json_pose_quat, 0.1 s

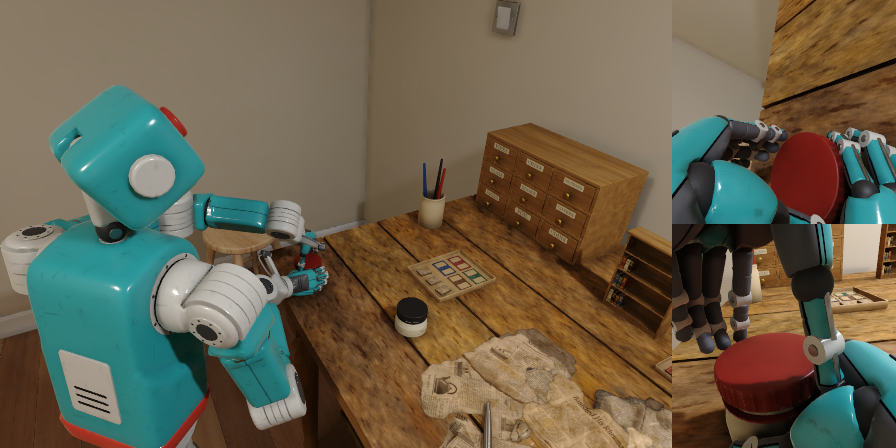R 409 -111 781, 85 23 -48, 33 -94 13, 52, tips 10 1 82, 14 63 83, 3 64 83, -8 63 80, -18 60 71. L 407 -113 817, 0 1 -100, -100 1 0, 62, tips 9 5 82, 14 -67 83, 2 -67 83, -8 -67 81, -18 -67 69. Camera -308 -426 1403, 80 28 -54, 32 -95 -1
{"right": {"position": [0.409, -0.111, 0.781], "rotation": [0.031, -0.842, -0.176, -0.509], "gripper": 0.052, "thumb": [0.010, 0.001, 0.082], "index": [0.014, 0.063, 0.083], "middle": [0.003, 0.064, 0.083], "ring": [-0.008, 0.063, 0.080], "little": [-0.018, 0.060, 0.071]}, "left": {"position": [0.407, -0.113, 0.817], "rotation": [0.001, -0.702, 0.712, 0.004], "gripper": 0.062, "thumb": [0.009, 0.005, 0.082], "index": [0.014, -0.067, 0.083], "middle": [0.002, -0.067, 0.083], "ring": [-0.008, -0.067, 0.081], "little": [-0.018, -0.067, 0.069]}}

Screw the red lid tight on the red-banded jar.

{"right": {"position": [0.410, -0.111, 0.780], "rotation": [0.030, -0.843, -0.176, -0.508], "gripper": 0.038, "thumb": [0.008, 0.025, 0.079], "index": [0.014, 0.050, 0.084], "middle": [0.003, 0.057, 0.083], "ring": [-0.007, 0.058, 0.080], "little": [-0.019, 0.059, 0.071]}, "left": {"position": [0.406, -0.114, 0.810], "rotation": [0.001, -0.724, 0.690, 0.004], "gripper": 0.063, "thumb": [0.011, 0.006, 0.082], "middle": [0.001, -0.067, 0.083], "little": [-0.018, -0.068, 0.069]}}
